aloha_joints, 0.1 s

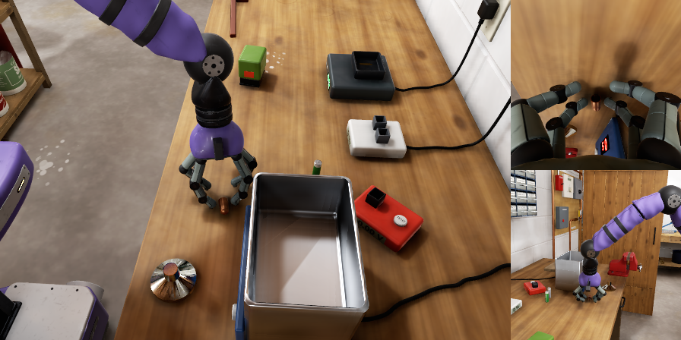R joints -21 39 -11 93 -12 49 9, 593 62 12, 6 -27 -96, 98 21 0, 36, tips 18 -26 131, 18 26 131, -18 21 147, -18 -21 147. Torso joints 532. Camera 676 -383 575, -3 67 -74, 100 6 1
[-0.374, 0.689, -0.187, 1.618, -0.214, 0.857, 0.156, 0.29, 0.018, -0.026, 0.131, 0.018, 0.026, 0.131, -0.018, 0.021, 0.147, -0.018, -0.021, 0.147, 0.532]

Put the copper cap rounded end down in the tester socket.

[-0.373, 0.695, -0.186, 1.620, -0.214, 0.847, 0.157, 0.29, 0.018, -0.027, 0.131, 0.018, 0.026, 0.131, -0.018, 0.021, 0.147, -0.018, -0.021, 0.147, 0.532]
